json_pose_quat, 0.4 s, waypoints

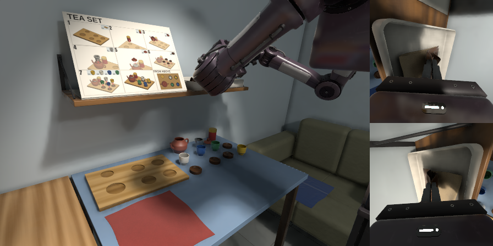R 655 -172 409, 77 1 -64, -64 0 -77, 2. L 662 19 403, 77 1 -64, 64 1 77, 3. Base. Camera -109 695 502, 74 -59 -31, -61 -79 5
{"right": {"position": [0.655, -0.172, 0.409], "rotation": [0.303, -0.643, 0.638, -0.296], "gripper": 0.002}, "left": {"position": [0.662, 0.019, 0.403], "rotation": [0.297, 0.637, 0.645, 0.302], "gripper": 0.003}, "base": [0.000, 0.000, 0.000]}

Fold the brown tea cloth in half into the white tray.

{"right": {"position": [0.635, -0.173, 0.396], "rotation": [0.298, -0.646, 0.637, -0.297], "gripper": 0.000}, "left": {"position": [0.645, 0.019, 0.394], "gripper": 0.000}}
